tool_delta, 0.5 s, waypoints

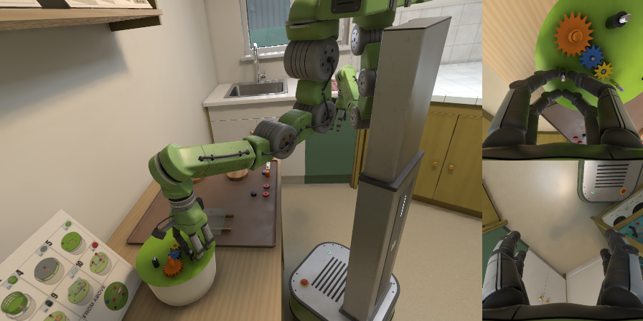R 473 561 1284, 0 100 0, -71 0 -70, 126, tips 18 -74 147, 18 74 147, -18 74 147, -18 -74 147. L -176 509 464, 0 100 0, -77 0 64, 12, tips 18 14 146, 18 -14 146, -18 -8 146, -18 6 146. Base. Camera 647, -6 49 87, 99 12 0

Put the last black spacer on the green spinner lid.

R499500500i500500500m500500500r500500500 L500500500500500500507t500504500i500497500m500491500r500511500 B500500500
